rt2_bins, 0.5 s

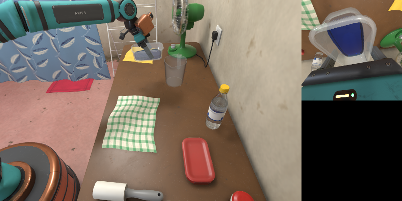R 823 505 193, 44 4 -90, -10 99 0, 90. Camera 865 -279 601, -5 72 -70, 100 2 -5

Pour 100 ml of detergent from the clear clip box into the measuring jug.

0 151 130 130 130 134 128 70
